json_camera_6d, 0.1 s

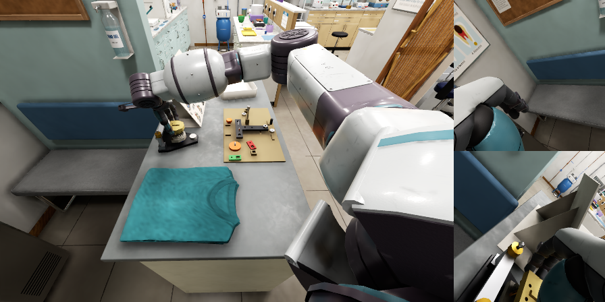R -244 -117 774, 18 66 73, -10 -72 68, 67, tips 21 15 153, 33 102 154, 9 103 154. L -563 -74 221, 0 70 72, 73 49 -48, 119, tips 22 14 152, 30 -130 154, 6 -130 154. Base. Head -47 45. Camera 572, 0 -70 -71
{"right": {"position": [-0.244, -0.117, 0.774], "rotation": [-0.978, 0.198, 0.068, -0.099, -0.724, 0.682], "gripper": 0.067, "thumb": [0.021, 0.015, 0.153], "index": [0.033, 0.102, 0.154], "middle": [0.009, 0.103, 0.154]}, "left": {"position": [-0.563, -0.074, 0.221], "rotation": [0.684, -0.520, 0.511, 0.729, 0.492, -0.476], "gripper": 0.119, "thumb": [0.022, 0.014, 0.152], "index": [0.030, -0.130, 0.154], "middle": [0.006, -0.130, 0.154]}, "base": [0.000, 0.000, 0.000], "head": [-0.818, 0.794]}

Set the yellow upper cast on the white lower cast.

{"right": {"position": [-0.244, -0.112, 0.779], "rotation": [-0.978, 0.199, 0.069, -0.099, -0.724, 0.682], "gripper": 0.052, "thumb": [0.023, 0.037, 0.150], "index": [0.032, 0.091, 0.154], "middle": [0.009, 0.092, 0.152]}, "left": {"position": [-0.563, -0.074, 0.221], "rotation": [0.684, -0.520, 0.511, 0.729, 0.492, -0.476], "gripper": 0.119, "thumb": [0.022, 0.014, 0.152], "index": [0.030, -0.130, 0.154], "middle": [0.006, -0.130, 0.154]}, "base": [0.000, 0.000, 0.000], "head": [-0.817, 0.793]}
